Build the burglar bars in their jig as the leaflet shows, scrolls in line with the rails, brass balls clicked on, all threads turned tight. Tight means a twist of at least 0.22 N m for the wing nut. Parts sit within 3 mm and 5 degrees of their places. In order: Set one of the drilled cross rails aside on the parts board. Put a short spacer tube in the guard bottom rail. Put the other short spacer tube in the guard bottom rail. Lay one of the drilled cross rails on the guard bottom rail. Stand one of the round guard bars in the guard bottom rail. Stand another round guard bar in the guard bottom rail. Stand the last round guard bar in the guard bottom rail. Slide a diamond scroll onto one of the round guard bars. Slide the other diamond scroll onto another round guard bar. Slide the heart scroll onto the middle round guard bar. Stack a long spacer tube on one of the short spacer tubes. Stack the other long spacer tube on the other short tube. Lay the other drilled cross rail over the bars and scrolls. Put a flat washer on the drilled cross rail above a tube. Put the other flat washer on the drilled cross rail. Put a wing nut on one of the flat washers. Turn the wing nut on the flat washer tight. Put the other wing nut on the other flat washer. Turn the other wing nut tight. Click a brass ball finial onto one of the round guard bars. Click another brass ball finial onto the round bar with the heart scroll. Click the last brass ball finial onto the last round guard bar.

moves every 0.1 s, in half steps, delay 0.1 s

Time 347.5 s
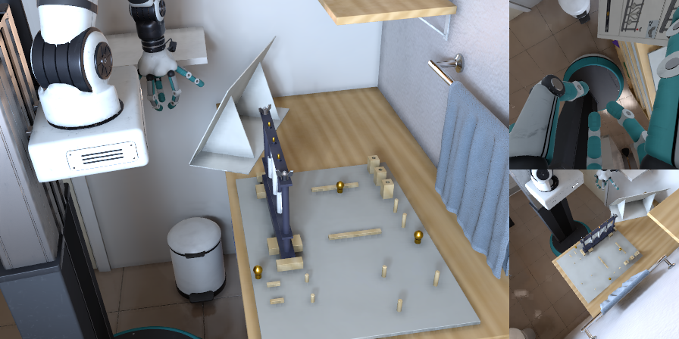C534 R427666581501600500531499405036t500474646i613463629m515521647r485521646l392465633e419517531

R480584501502498502500
R518582490
R546570483
R550548481
R538528485500500500500
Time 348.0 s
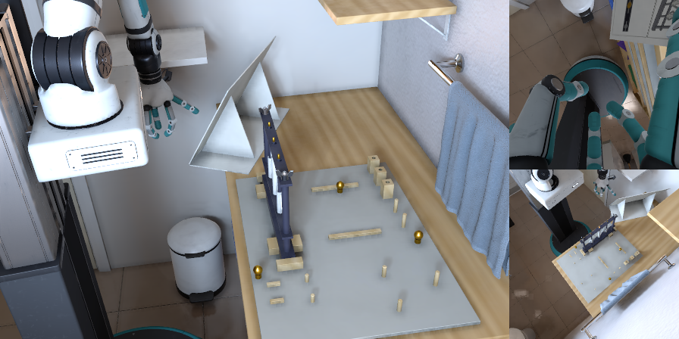C534 R428687580500600500532500405036t500474646i613463629m515521647r485521646l392465633e424529545

R518512492
hold
R500498498
hold
hold
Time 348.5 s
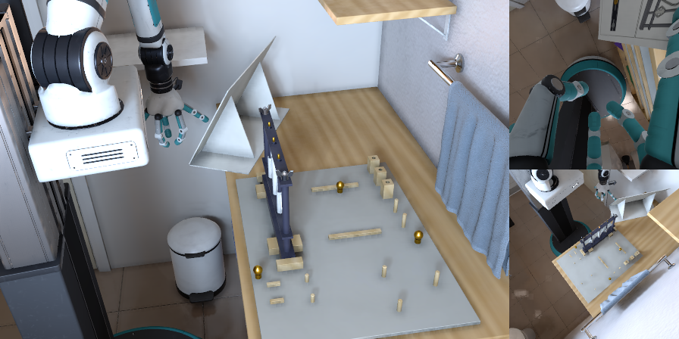C534 R432690579500600500532500405036t500474646i613463629m515521647r485521646l392465633e425531546

hold
R508498496
R516498494
R520498491
R520498493
R520498495
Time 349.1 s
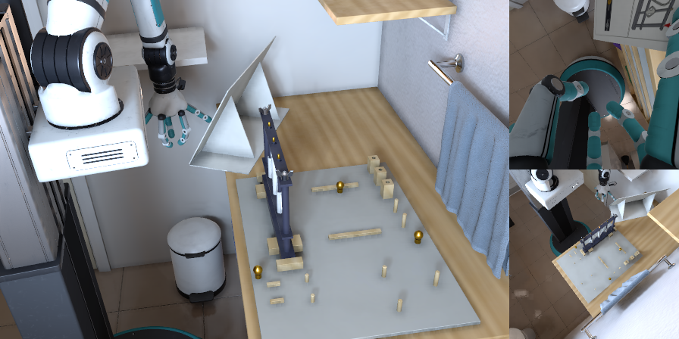C534 R435690578500600500533500405036t500474646i613463629m515521647r485521646l392465633e428531545

R520500495
R522500493
R524498493
R526498495i501500499
R526498495
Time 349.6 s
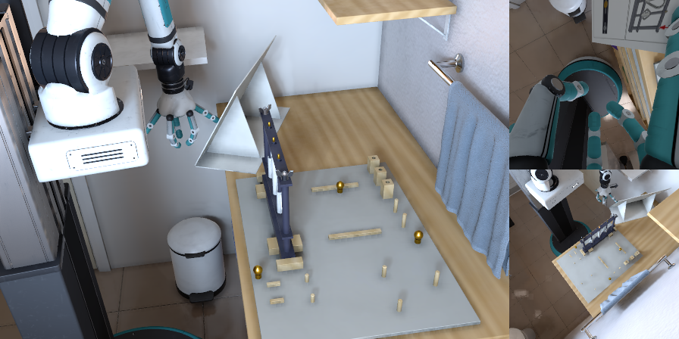C534 R441690577500600500533500406036t500474646i613463629m515521647r485521646l392465633e432531545

R528500495
R530500495i501501499
R530498493
R530498491
R532500493i500501500
